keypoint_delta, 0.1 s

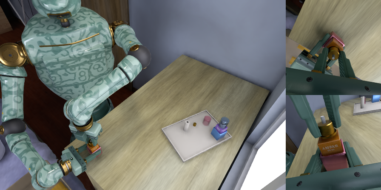R -214 744 402, 70 21 68, 69 1 -72, 46. L -216 682 399, 1 100 0, 95 -1 -31, 25. Base. Camera 1542, 0 71 70, 100 0 0

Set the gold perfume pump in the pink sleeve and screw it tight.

R500502500506499495495499507 L500501499516500496487501505 B500500500
